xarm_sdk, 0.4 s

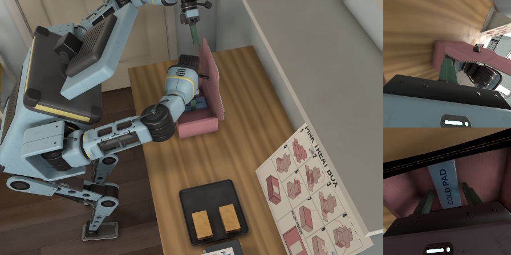R 551 48 35, 1 -2 -100, 11 -99 2, 70. L 599 234 192, 8 -66 -74, 7 -74 67, 0. Base. Camera 447 -999 1271, 6 59 -80, 99 -13 -3
right.set_servo_cartesian([551.0, 47.6, 35.0, 178.9, -0.3, 6.2])
right.set_gripper_position(539)
left.set_servo_cartesian([599.3, 233.7, 192.4, 138.1, -0.6, 5.9])
left.set_gripper_position(0)
base.move(0.0, 0.0, 0.0)

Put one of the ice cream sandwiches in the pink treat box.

right.set_servo_cartesian([552.6, 44.8, 108.9, 179.0, -0.2, 5.9])
left.set_servo_cartesian([599.0, 233.7, 192.7, 138.1, -0.6, 5.9])
base.move(0.1, 0.0, 0.0)
